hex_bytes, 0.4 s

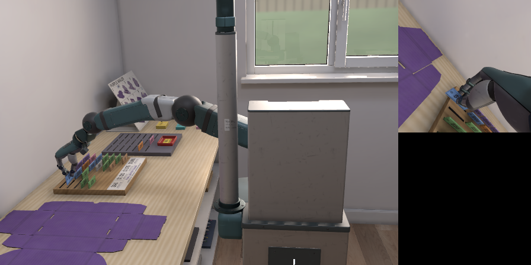R -500 605 1438, -4 98 18, -99 -6 15, 0, tips 15 39 124, 23 53 126, 7 54 126. Base. Camera 698, -1 31 95, 100 4 0

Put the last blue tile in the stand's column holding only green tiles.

7F380280A7FE8127F9FFF800800800800800800800800800A95800800
